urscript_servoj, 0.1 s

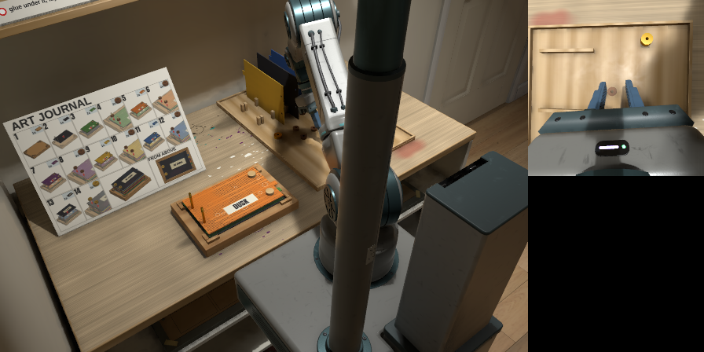R joints 21 56 -9 79 -11 70 -28, 493 -293 56, -50 -7 -86, -10 99 -3, 34. Torso joints 555. Base. Camera -352 448 863, 64 -39 -66, -56 -83 -5
servoj([0.3720, 0.9753, -0.1588, 1.3845, -0.1838, 1.2243, -0.4809])
rq_move(175)
set_torso([0.555])
set_base([0.000, 0.000, 0.0000])

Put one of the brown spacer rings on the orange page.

servoj([0.3984, 1.0075, -0.1481, 1.3211, -0.1736, 1.2608, -0.5164])
set_base([0.000, 0.000, 0.0002])
